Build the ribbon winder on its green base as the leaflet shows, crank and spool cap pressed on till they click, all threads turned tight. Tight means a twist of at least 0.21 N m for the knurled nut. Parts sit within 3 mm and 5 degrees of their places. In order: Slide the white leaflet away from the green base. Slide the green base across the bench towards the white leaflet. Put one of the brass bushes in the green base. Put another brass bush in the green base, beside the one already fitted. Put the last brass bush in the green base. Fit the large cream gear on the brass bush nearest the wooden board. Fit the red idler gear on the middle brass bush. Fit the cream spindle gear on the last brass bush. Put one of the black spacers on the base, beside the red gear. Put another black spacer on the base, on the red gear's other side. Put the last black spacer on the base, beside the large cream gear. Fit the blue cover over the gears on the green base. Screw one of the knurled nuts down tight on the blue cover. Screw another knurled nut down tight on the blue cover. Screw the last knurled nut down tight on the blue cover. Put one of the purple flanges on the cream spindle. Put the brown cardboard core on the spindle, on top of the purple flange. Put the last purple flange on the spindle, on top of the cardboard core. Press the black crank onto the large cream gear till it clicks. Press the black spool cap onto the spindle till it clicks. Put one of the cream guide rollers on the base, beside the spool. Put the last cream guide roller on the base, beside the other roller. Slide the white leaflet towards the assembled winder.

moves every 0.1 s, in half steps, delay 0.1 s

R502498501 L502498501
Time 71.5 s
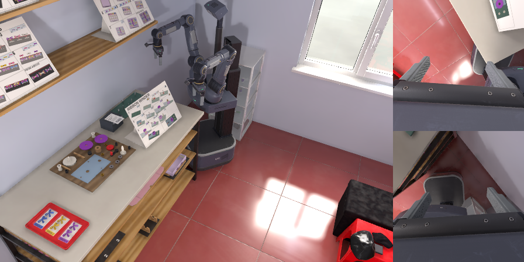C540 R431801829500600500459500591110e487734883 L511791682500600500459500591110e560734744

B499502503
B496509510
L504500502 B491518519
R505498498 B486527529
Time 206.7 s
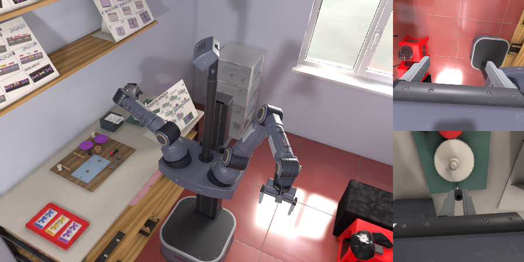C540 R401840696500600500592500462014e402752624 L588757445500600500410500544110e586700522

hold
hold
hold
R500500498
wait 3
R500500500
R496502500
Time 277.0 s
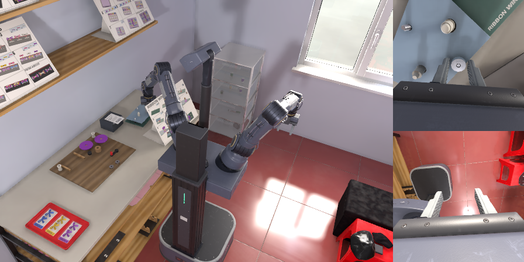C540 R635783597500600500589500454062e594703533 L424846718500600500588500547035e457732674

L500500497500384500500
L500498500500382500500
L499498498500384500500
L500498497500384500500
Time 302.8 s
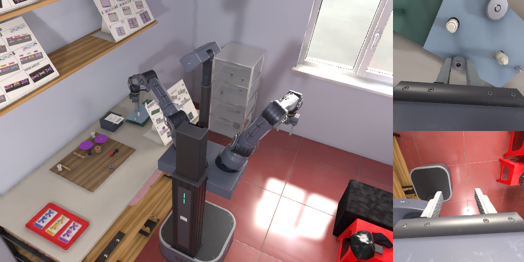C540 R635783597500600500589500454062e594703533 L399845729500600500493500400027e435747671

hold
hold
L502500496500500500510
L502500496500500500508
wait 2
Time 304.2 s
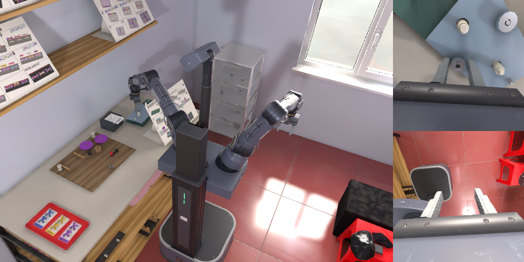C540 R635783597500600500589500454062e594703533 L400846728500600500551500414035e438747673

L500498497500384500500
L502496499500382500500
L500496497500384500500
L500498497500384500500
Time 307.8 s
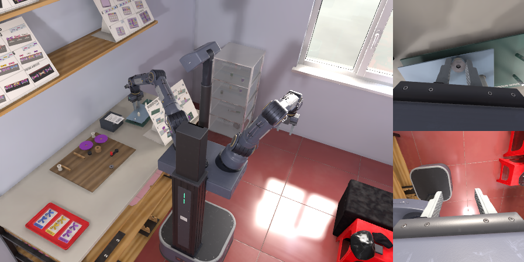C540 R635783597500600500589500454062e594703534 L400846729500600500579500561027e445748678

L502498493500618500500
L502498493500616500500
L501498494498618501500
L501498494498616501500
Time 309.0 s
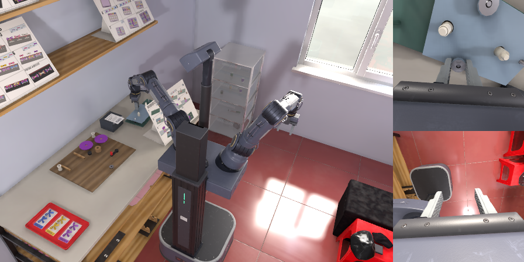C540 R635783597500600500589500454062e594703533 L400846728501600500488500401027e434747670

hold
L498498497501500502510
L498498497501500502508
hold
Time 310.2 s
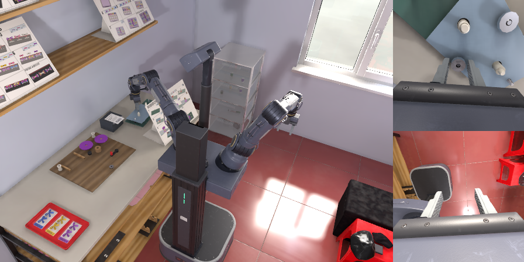C540 R635783597500600500589500454062e594703533 L400846728500600500551500414035e438747673

L500498497500382500500
L500498497500386500500
L500498497500382500500
L500498497500382500500
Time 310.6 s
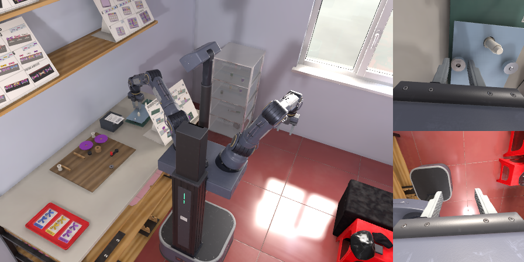C540 R635783597500600500589500454062e594703533 L400846728500600500598500483035e442747675

L500498497500384500500
L502498499500384500500
L500498497500384500500
L500498497502384499500
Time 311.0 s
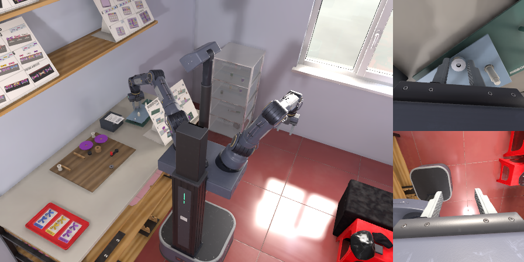C540 R635783597500600500589500454062e594703533 L400846728500600500571500570035e446748678

L499498498502384499500
L499496498500382500500
L502496499500384500500
L500498497500382500500
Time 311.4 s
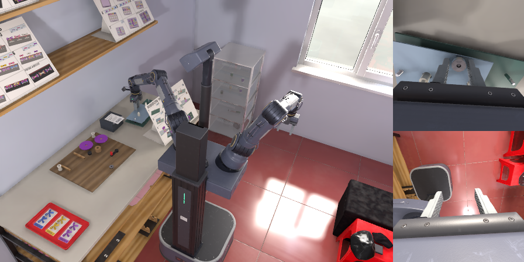C540 R635783597500600500589500454062e594703533 L400846728500600500504500600035e449749680

L500498497500382500500
L500498497500384500500e521514515
L500498497500382500500
L500498497500382500500
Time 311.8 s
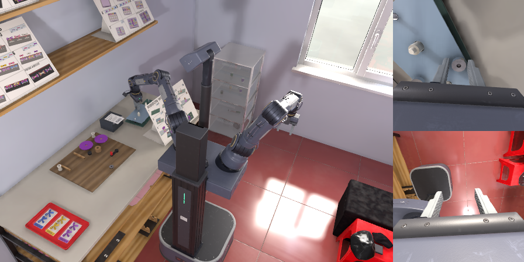C540 R635783597500600500589500454062e594703533 L400846728500600500420500560035e453752683

L499498498500382500500
L500500497500410500484
L500498497500454500500
hold
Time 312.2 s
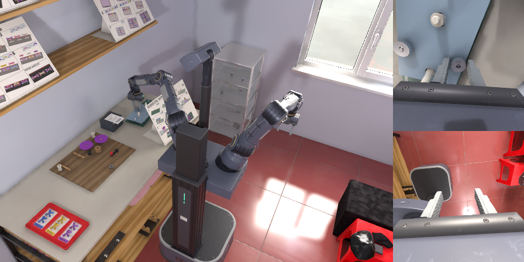C540 R635783597500600500589500454062e594703533 L400846728500600500401500511033e455754684

hold
hold
hold
L502498499500526500500
L502498499500572500490
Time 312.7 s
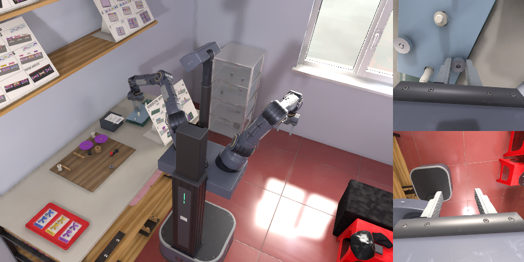C540 R635783597500600500589500454062e594703533 L400846728500600500401500513027e455753684

L502498499502606499500
L502498499502616499500
L502498499502616499500
L503498498502618499500e488490491
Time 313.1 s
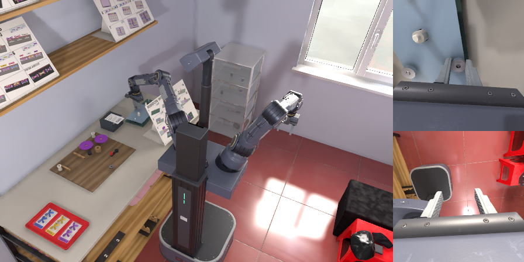C540 R635783597500600500589500454062e594703533 L400846728500600499436500577026e451751682

L503498498502616499500
L503498498500616500500
L502498496500616500500
L502498496502616499500
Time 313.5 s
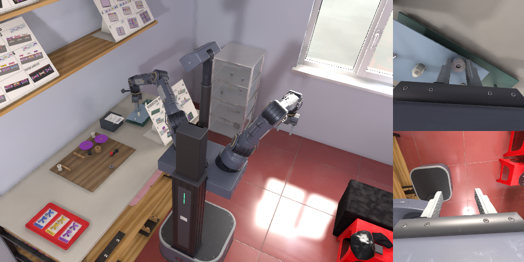C540 R635783597500600500589500454062e594703534 L399846729500600500526500596026e448749680

L504498495502618499500
L504498495500616500500
L504498495499614498500
L504498495499616498500
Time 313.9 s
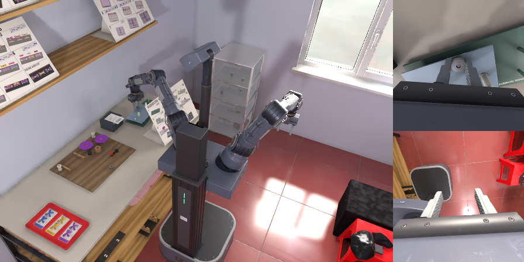C540 R635783597500600500589500454062e594703533 L400846729500600500590500543026e444748677

L502498493500618500500
L501498494500616500500
L501498494500616500500
L501498494500616500500
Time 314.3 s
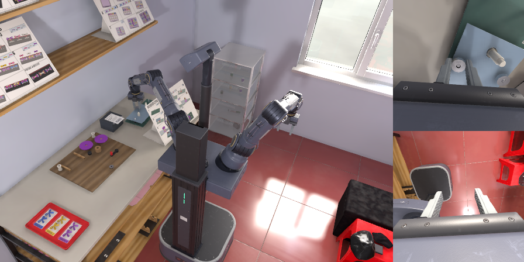C540 R635783597500600500589500454062e594703533 L400846729500600501591500459026e440747674

L501498494498616501500
L501498494498618501500
L499498496500616500500e487500489
L499498496500616500500
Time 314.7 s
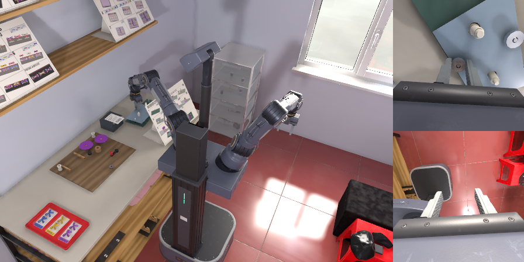C540 R635783597500600500589500454062e594703533 L400846729500600500540500408026e436747672

L499498496500594500500
L499498496500548500500
hold
hold
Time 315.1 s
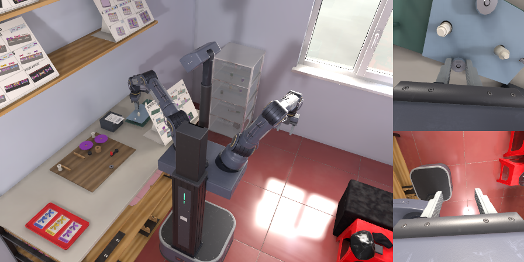C540 R635783597500600500589500454062e594703533 L400846728500600500488500401026e435747671

L498498497500498500510
L498498497500498500509
hold
hold
L502498499500492500500
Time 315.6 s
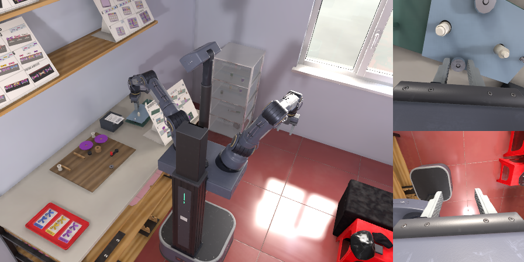C540 R635783597500600500589500454062e594703533 L399846728500600500489500401035e435747671

L503498498500452500500
L502498499500410500500
L502496499500388500500
L502498499500386500500
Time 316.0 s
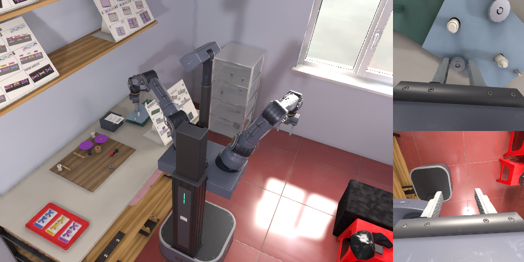C540 R635783597500600500589500454062e594703533 L400846728500600500532500405035e437747672

L500498497500382500500
L500498497500382500500
L500496497500384500500
L500498497500384500500
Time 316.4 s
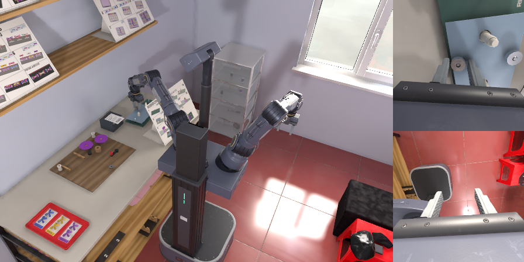C540 R635783597500600500589500454062e594703533 L400846728500600500592500462035e441747675

L502498499500384500500
L500498497500384500500
L500498497500382500500
L500498497500384500500
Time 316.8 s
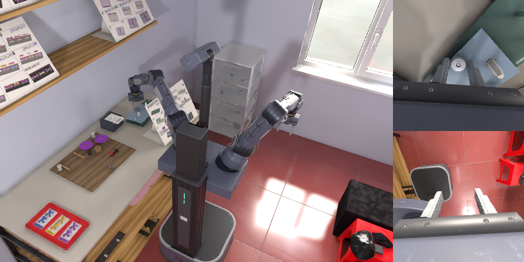C540 R635783597500600500589500454062e594703533 L400846728500600500589500545035e445748677

L500498500500382500500
L499498498500382500500
L500498497500382500500e523510515
L500498497500384500500
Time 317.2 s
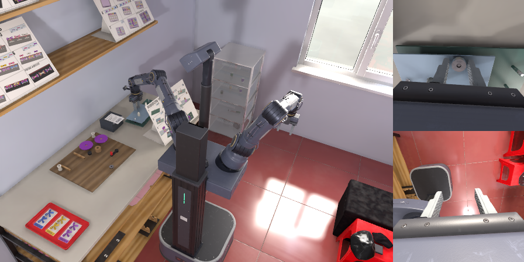C540 R635783597500600500589500454062e594703533 L400846728500600500525500597035e449749680

L502498499500382500500
L499496498500382500500
L500498497500384500500
L500498497500384500500
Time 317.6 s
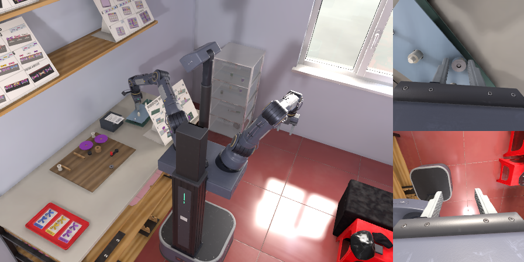C540 R635783597500600500589500454062e594703533 L400846728500600499442501582035e452752683

L500498497500386500500
L502498499500392500484
L500498497501430502500
hold
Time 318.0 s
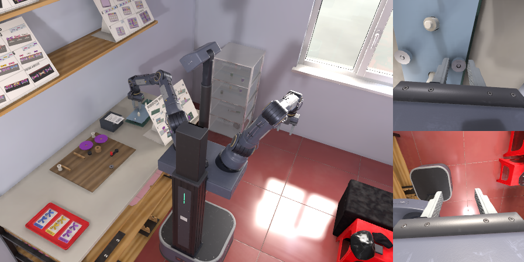C540 R635783597500600500589500454062e594703533 L400846728500600499401501516035e455753684

L500498497500496500500
hold
hold
L500498497500508500500
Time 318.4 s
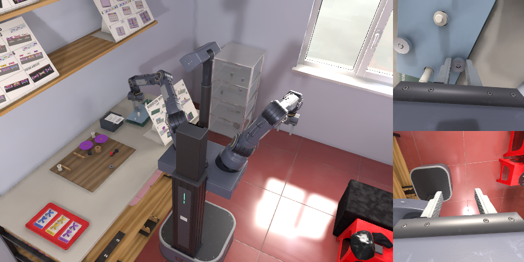C540 R635783597500600500589500454062e594703533 L400846728500600500401500511027e455754684

L500498497500548500490
L500498497502592499500e491494494
L500498497502612499500
L500498497500618500500
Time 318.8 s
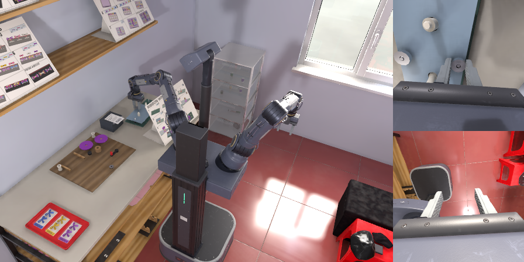C540 R635783597500600500589500454062e594703533 L400846728500600500415500553026e453752683

L500498497500618500500
L503498498500616500500
L502498496500616500500
L502498496500616500500
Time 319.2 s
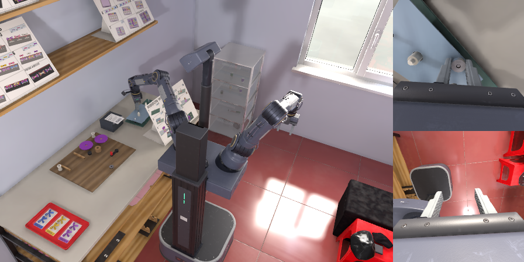C540 R635783597500600500589500454062e594703533 L399846729500600500484500599026e450750681

L502498496500618500500
L502498496500618500500
L502498496499616498500
L502498496499616498500
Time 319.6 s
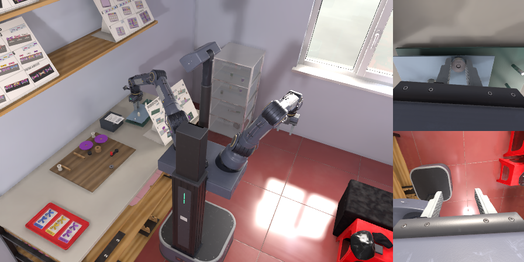C540 R635783597500600500589500454062e594703533 L400846729500600500572500569026e446748678

L502498496500616500500
L501498494500618500500
L501498494500618500500
L501498494500616500500e486496491
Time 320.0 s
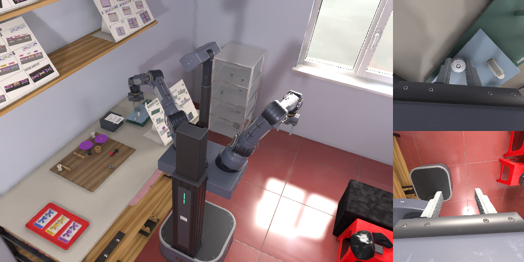C540 R635783597500600500589500454062e594703533 L400846729500600500600500501026e441748675

L501498494500616500500
L501498494500618500500
L501498494500616500500
L499498496500616500500
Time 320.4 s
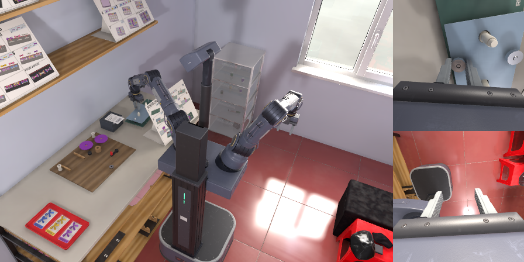C540 R635783597500600500589500454062e594703533 L400846729501600500566500425026e438747673

L499498496500616500500
L499498496501610502500
L499498496501570502500
L499498496500526500500
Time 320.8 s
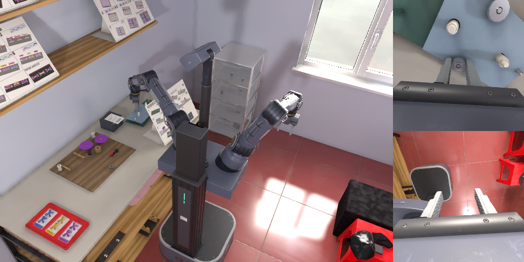C540 R635783597500600500589500454062e594703534 L400846728500600500490500400026e435747671

hold
hold
L499498496500500500510
L499498496500500500509
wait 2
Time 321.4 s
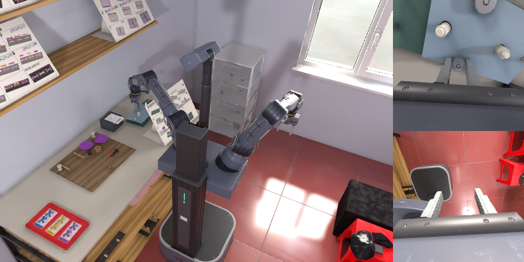C540 R635783597500600500589500454062e594703534 L400846728500600500488500401026e434747671

hold
hold
L500496500500492500500
L502496499500452500500
